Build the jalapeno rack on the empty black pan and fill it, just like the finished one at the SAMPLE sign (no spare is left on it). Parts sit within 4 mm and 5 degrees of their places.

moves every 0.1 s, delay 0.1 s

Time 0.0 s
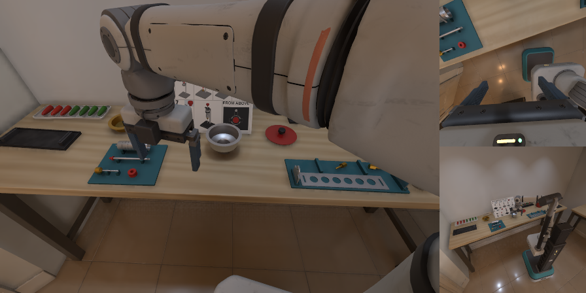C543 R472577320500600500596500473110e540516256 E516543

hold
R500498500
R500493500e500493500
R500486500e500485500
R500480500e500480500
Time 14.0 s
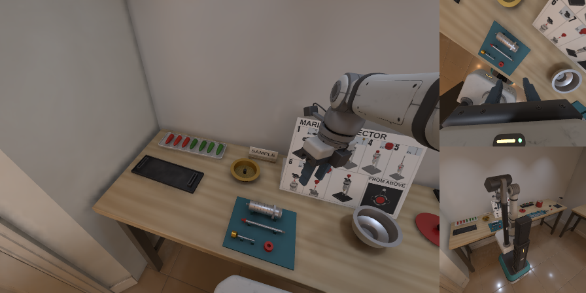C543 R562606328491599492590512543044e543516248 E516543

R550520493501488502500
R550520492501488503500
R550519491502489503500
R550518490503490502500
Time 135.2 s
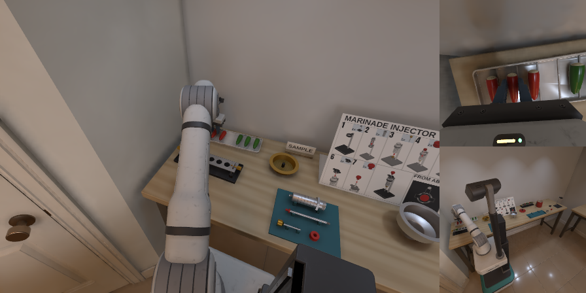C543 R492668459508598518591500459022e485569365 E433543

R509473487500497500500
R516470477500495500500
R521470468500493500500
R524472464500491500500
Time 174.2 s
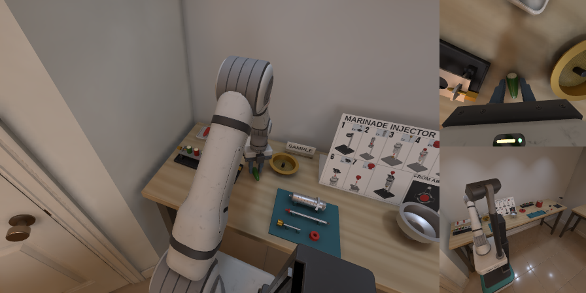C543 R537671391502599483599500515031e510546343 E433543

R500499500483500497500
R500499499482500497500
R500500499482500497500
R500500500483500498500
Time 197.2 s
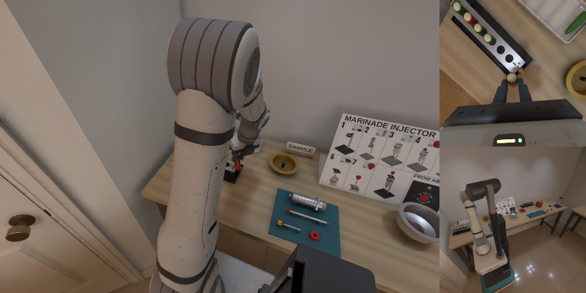C543 R514642384481596520589509544022e497523309 E433543

R486497510516496507500
R484500513517496507500
R480502517517495507500
R478505519517495506500
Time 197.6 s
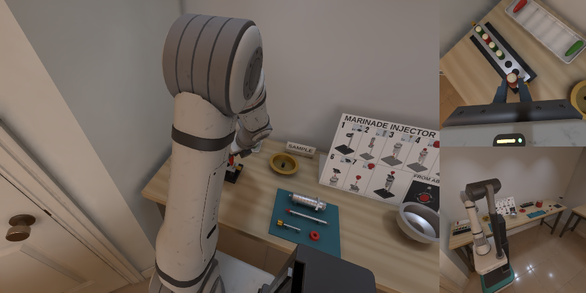C543 R508641389469586541586506551022e498523309 E433543

R477508520516496506500
R480510519515497506500
R487514513510498504500
R495516506
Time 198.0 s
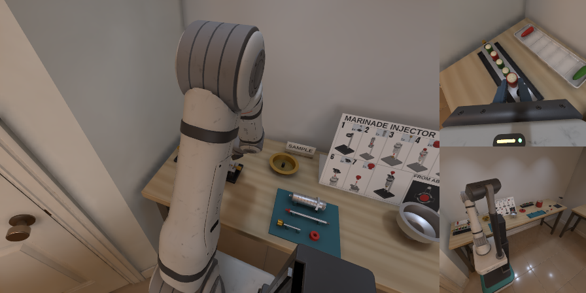C543 R499646397460572556582501557022e501526317 E433543

R498511501
hold
R500500500501499500500
hold
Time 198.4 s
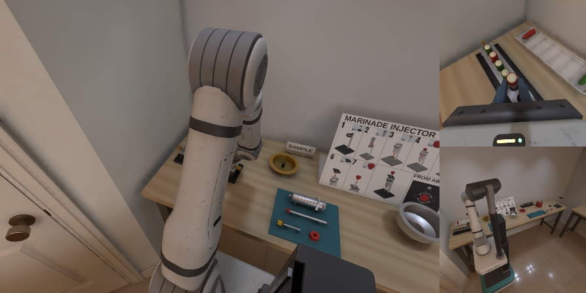C543 R498649398459571558582500558022e502528320 E433543

hold
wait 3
R500501499
R500504499500501500500
R500507500
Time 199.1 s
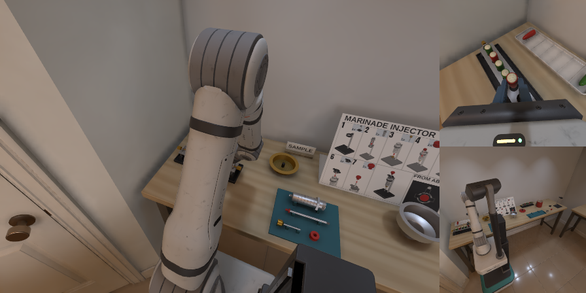C543 R498650398459571558582500558022e502528321 E433543

R499511500
R499514500
R500516499
R500515500
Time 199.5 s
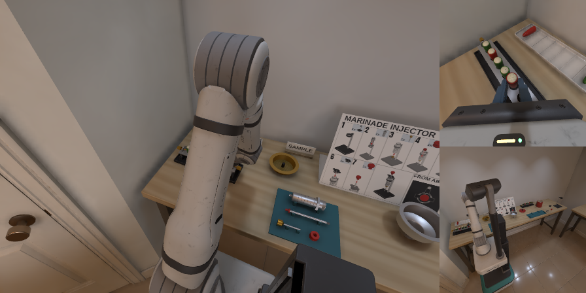C543 R498655398459571558582500557022e504531325 E433543

R500513500
R500509500
R500505500
R500502500
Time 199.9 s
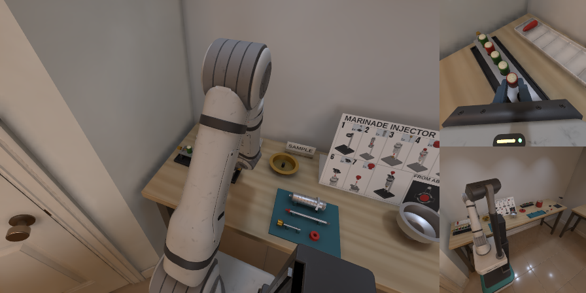C543 R498660397459571558582500557022e506534328 E433543

hold
hold
R500500500499500500509
hold
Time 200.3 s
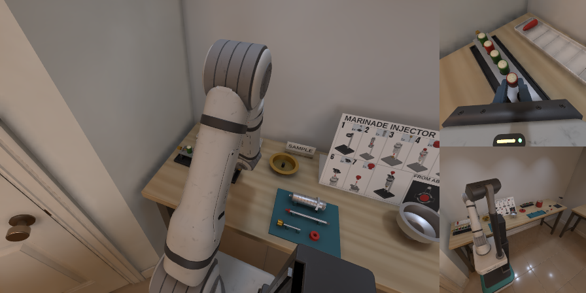C543 R498660397459571558582501557024e506534329 E433543

hold
hold
hold
hold
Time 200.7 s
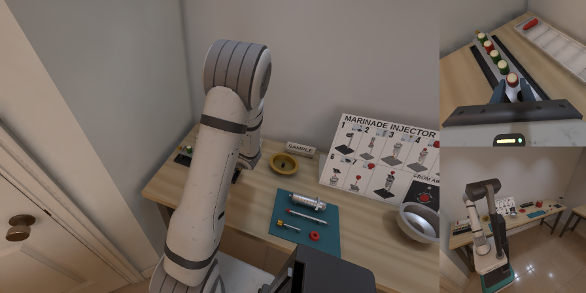C543 R498660397459571557582501557031e506534329 E433543

hold
hold
hold
R500493500
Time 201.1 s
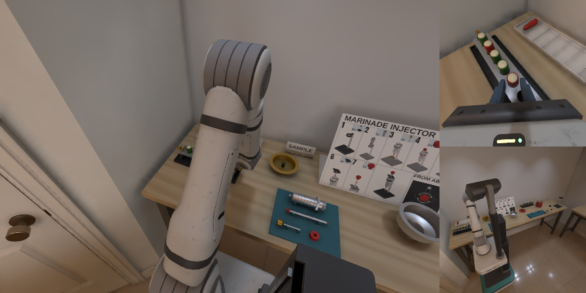C543 R498660397459571557582501557031e506534329 E433543

R501485500
R506476501499502500500
R513471503497505500500
R527471508495509500500
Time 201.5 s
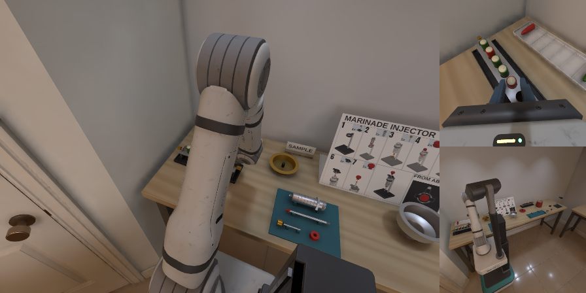C543 R501651398461572557584502554031e503529321 E433543

R539474511492513499500
R544478513491515499500
R542482514490515499500
R536489514490515499500
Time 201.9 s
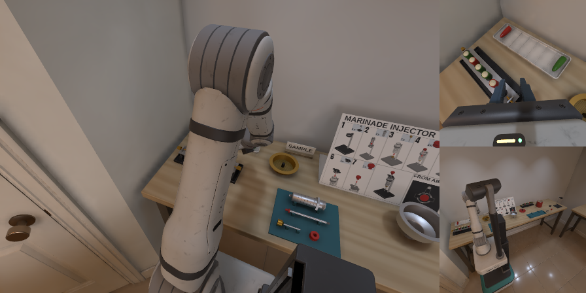C543 R518641404474580554593506536031e503526316 E433543

R531496514490516499500
R526500515490516499500
R523500516490516499500
R521501518490516499500
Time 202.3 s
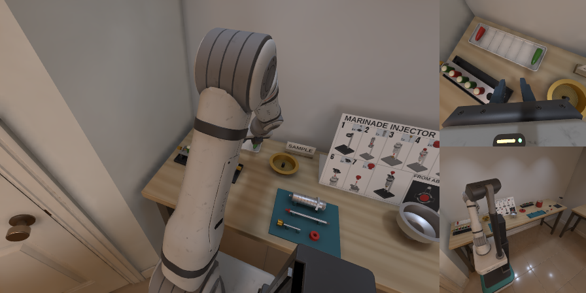C543 R530640410487588546599509512031e505529320 E433543

R520501520490516498500
R518504522491516498500
R516508524491516499500
R515516529491515499500
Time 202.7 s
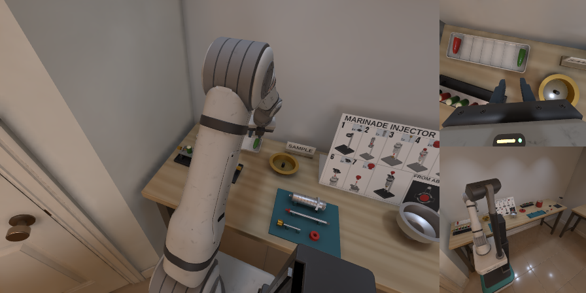C543 R538642420498594535599506488031e507534329 E433543

R515525534491514499500
R513531537491514499500
R512533535492514499500
R509531526494510499500
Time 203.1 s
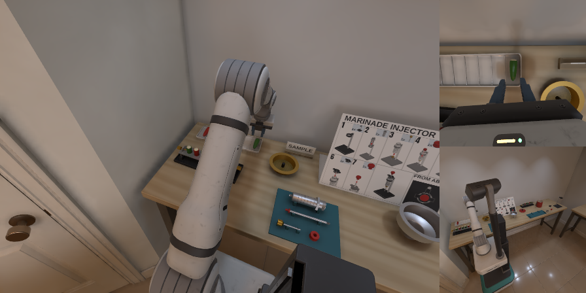C543 R544654435505598521594502467031e511551347 E433543

R505527516497506499500
R502515507
R501504502500501500500
hold
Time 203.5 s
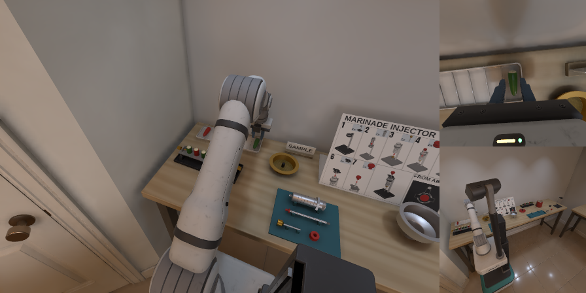C543 R545662439507598518592500462031e512558353 E433543

hold
hold
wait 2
R499502500
R499504501
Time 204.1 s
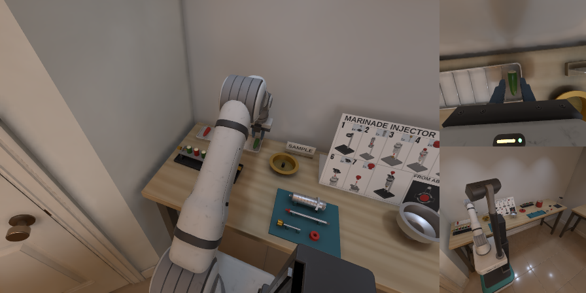C543 R545662439507598518592500462031e512558353 E433543

R498506501500501500500
R498509502501502499500
R498513501
R498516501
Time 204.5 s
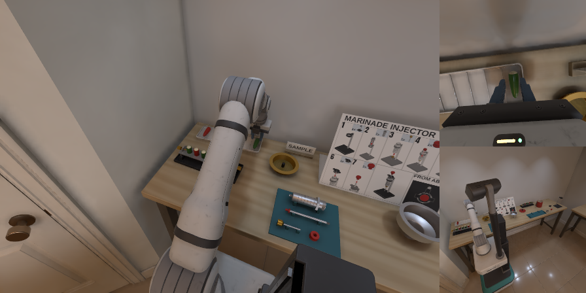C543 R545666440508598519592500460031e512560354 E433543

R499514501
R500510500
hold
R500501500
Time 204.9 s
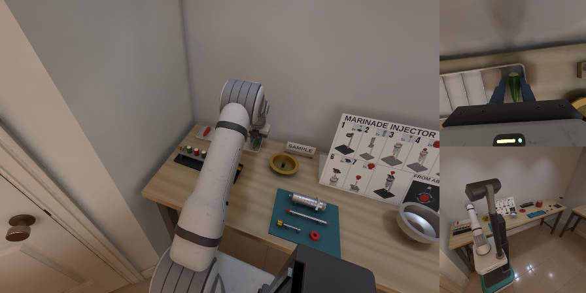C543 R544670440508598519592500460031e512562356 E433543

R500500500500500500497
hold
hold
R500500500500500500497
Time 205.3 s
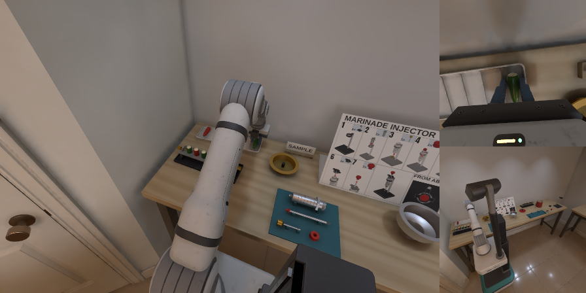C543 R544671440508598519592500460028e512562356 E433543

hold
R500499500500500500497
hold
hold
R500500500
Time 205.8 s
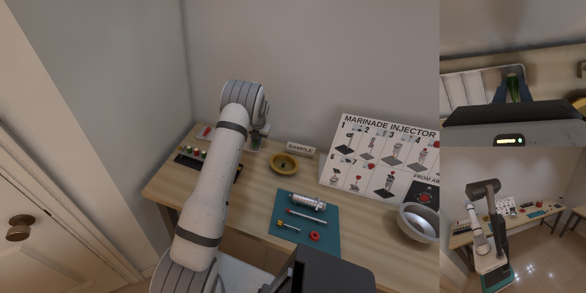C543 R544670440508598519592500460024e512562356 E433543

hold
R500500500500500500497
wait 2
R500493500
R500485499
R498480490500497500500
R497479479500492500500
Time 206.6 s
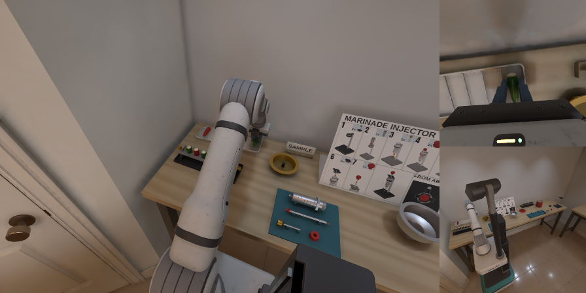C543 R544666439508598519592500461023e511558353 E433543

R495482465500487500500
R493489454499484500500
R492496448499484500500
R492500447500484500500
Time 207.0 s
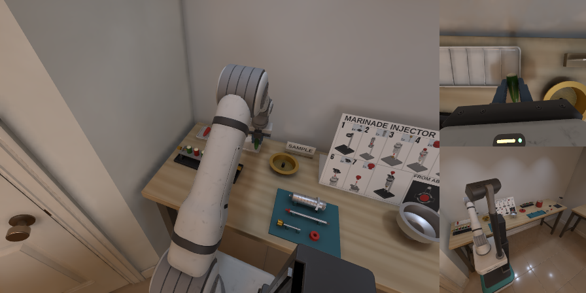C543 R542660423505598520598499480023e510545341 E433543

R492503447500484500500
R492507448499483500500
R492512452499484500500
R493516460499485501500
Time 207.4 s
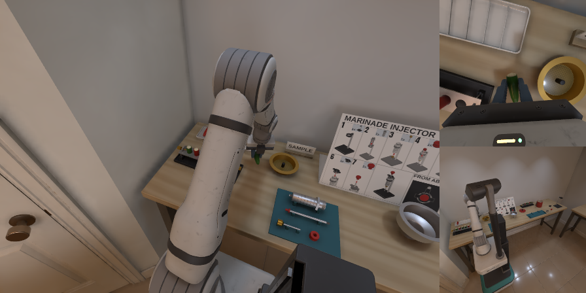C543 R539662400500598520600499504023e510536331 E433543

R496519476499491501500
R499519491500496500500
R500515499
R500507500
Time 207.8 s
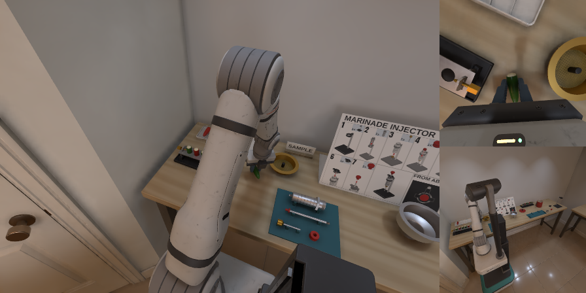C543 R537670391497598520599500516023e512538331 E433543

R500502500
hold
hold
hold
R500500500500500500508
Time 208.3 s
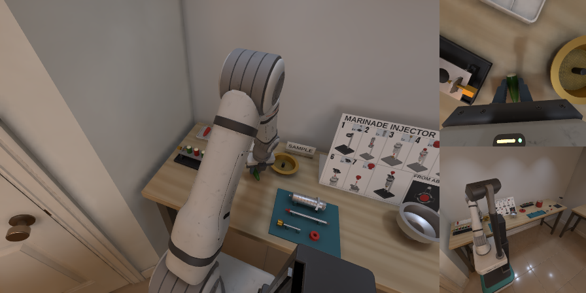C543 R537671391497598520599500516023e513538332 E433543

hold
hold
hold
R500500501498500500500
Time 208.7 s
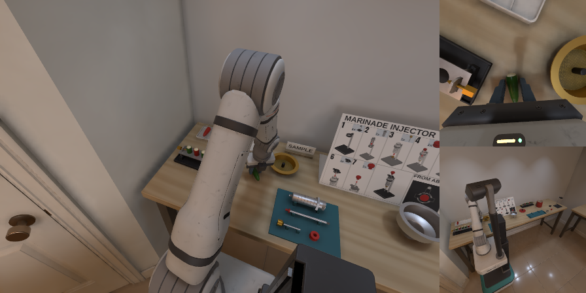C543 R537671391497598520599500516031e513538332 E433543

R500500501494500499500
R500500500490500499500
R499499499486500498500
R500499499483500497500
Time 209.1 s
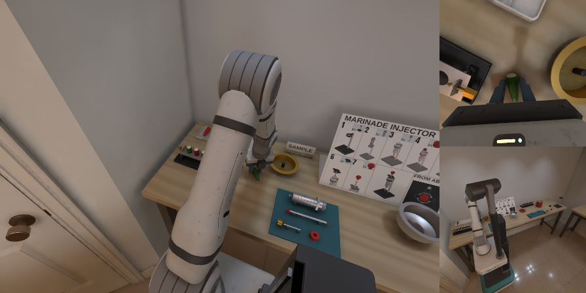C543 R537671391499600506599500516031e511540335 E433543

R500499500482500497500
R500499500482500497500
R500499499482500497500
R500499499482501497500
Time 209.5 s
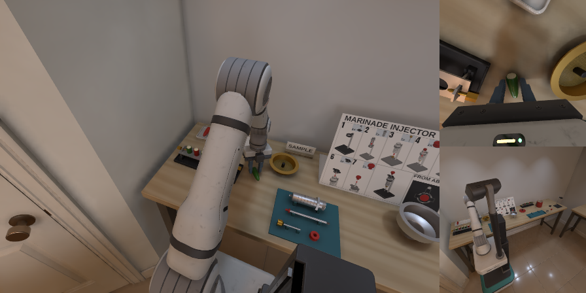C543 R537671391503598480599500516031e510546343 E433543

R500499500482501497500
R500499500482500497500
R500499499482500498500
R500499499483500498500
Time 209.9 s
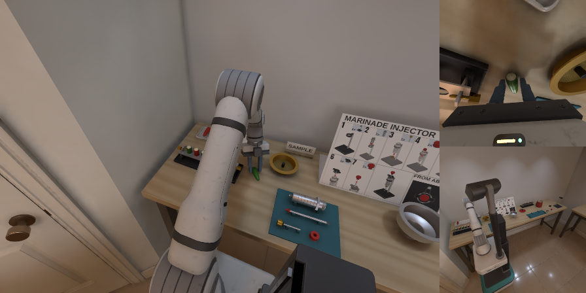C543 R537670391507589454599500515031e510556352 E433543

R500499500483500497500
R500499500484500498500
R500500500488500498500
R500500499492500499500
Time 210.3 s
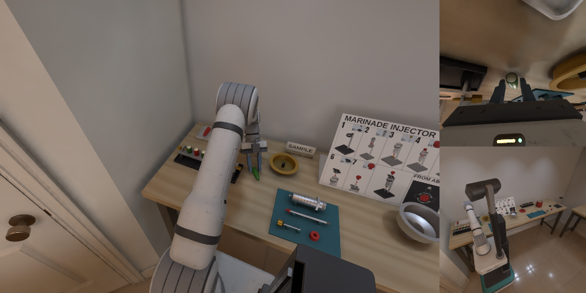C543 R537670391510576436599500515031e509567359 E433543

hold
hold
hold
R500500500500500500497
hold
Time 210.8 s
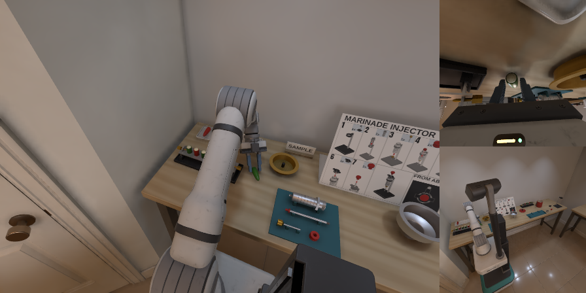C543 R537670391510574433599500515031e509568361 E433543

hold
R500500500500500500497
hold
R500500500500500500497
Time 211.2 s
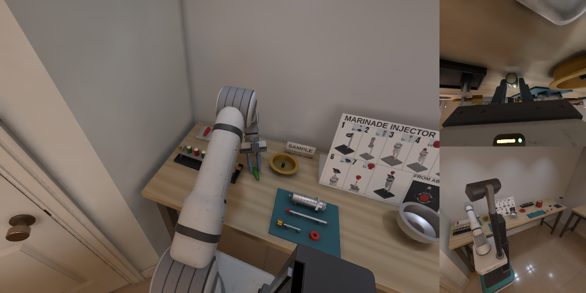C543 R537670391510574433599500515026e509569361 E433543

hold
R500500500500500500497
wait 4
R500493499
R499485499501500500500
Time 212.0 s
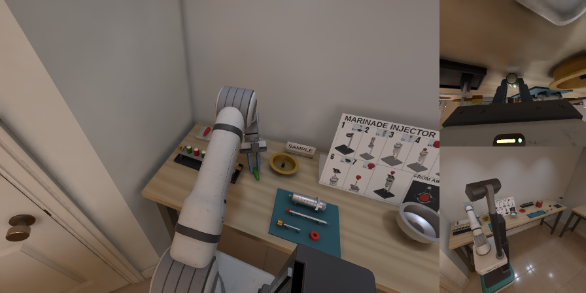C543 R537670391510574433599500515023e509568360 E433543

R498478500503498502500
R495475501505497504500
R492475501509495507500
R489477501512493509500
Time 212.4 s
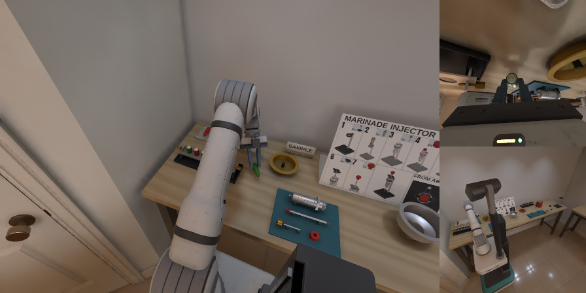C543 R536660391509578438598503518023e507558354 E433543

R488479501513492510500
R488481501513492510500
R489483501513492511500
R489485502513492511500
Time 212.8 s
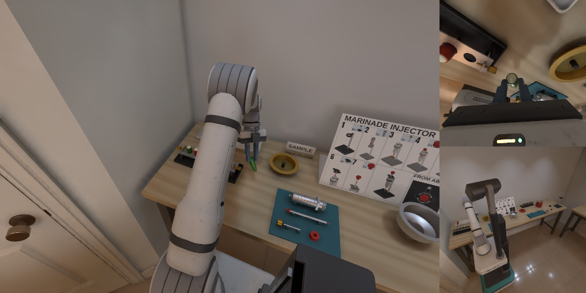C543 R531652391503589455594513531023e505545344 E433543

R490488502513492510500
R490491502513492510500
R490493502513493510500
R490494502513493511500
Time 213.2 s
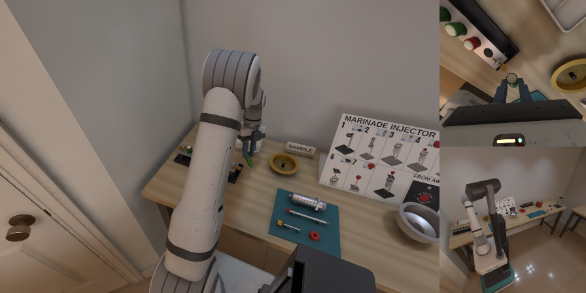C543 R526647392493596473587520546023e504537335 E433543

R490494502513492511500
R491494502513492510500
R491494502513492510500
R490494502514492510500
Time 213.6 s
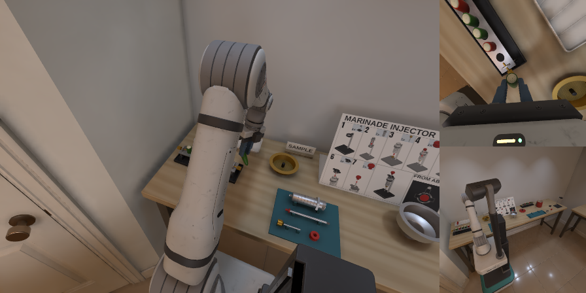C543 R522645393479597490577522559023e504533328 E433543

R490494502514492510500
R490495501513492511500
R489496501513492511500
R489497501513492511500
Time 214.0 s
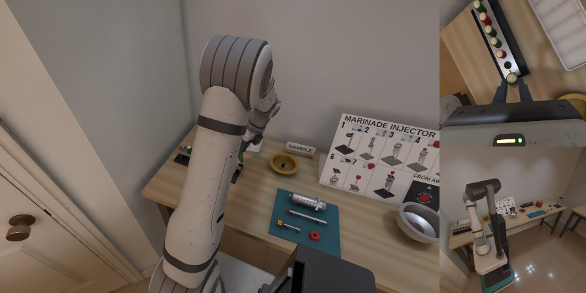C543 R517642394462592508564520574023e506531323 E433543

R488499500513492510500
R487501500513492510500
R487502500513492510500
R487504500513492511500
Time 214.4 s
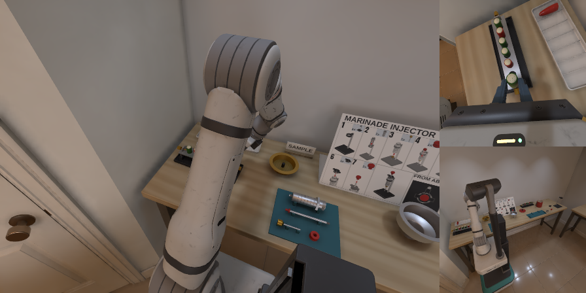C543 R512642394449584519554514583023e508531322 E433543

R487505501513492510500
R489507500512493509500
R493512499507496506500
R497516499503498503500
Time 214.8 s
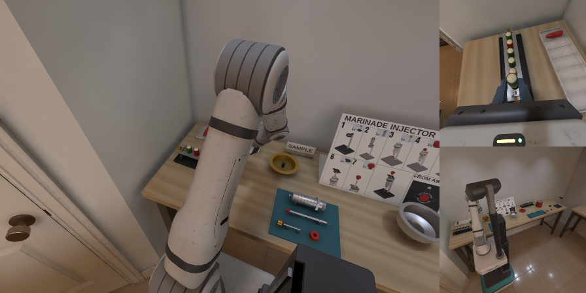C543 R507645394436572526543506590023e513534326 E433543

R499512500
hold
hold
hold
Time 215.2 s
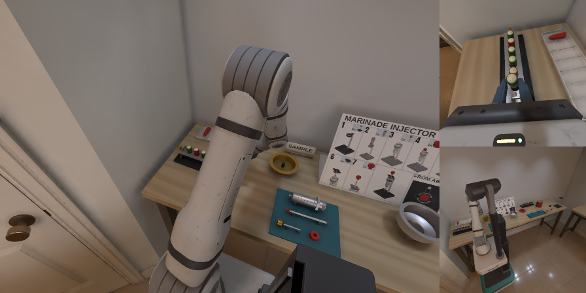C543 R507649394434571527542505590023e514536327 E433543

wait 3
R500501501
R500504501
R500508501500500499500
R500511501
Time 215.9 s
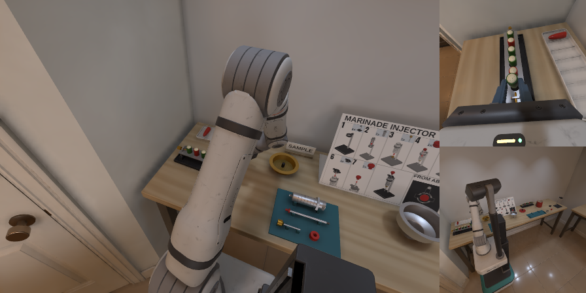C543 R507650394435571527542505590023e514537328 E433543

R500514500
R500516500
R500515500
R500513500
